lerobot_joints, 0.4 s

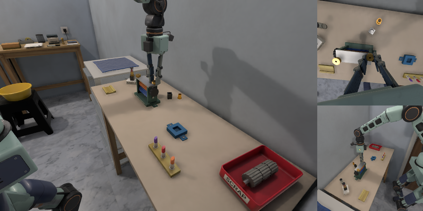R joints -12 40 -25 85 19 59 161, 590 -49 126, 0 0 -100, 1 -100 0, 24. Torso joints 370. Base. Camera 94 -440 388, 68 50 -54, 60 -80 1
{"j1.pos": -11.9, "j2.pos": 40.4, "j3.pos": -25.4, "j4.pos": 84.9, "j5.pos": 19.0, "j6.pos": 58.9, "j7.pos": 161.3, "grip.pos": 17, "t1.pos": 369.5, "forward.pos": 0.0, "left.pos": 0.0, "turn_left.pos": 0.0}

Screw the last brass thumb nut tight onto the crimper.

{"j1.pos": -11.5, "j2.pos": 40.6, "j3.pos": -25.0, "j4.pos": 84.5, "j5.pos": 19.3, "j6.pos": 59.4, "j7.pos": 160.7, "grip.pos": 25, "t1.pos": 369.5, "forward.pos": 0.0, "left.pos": 0.1, "turn_left.pos": 0.0}
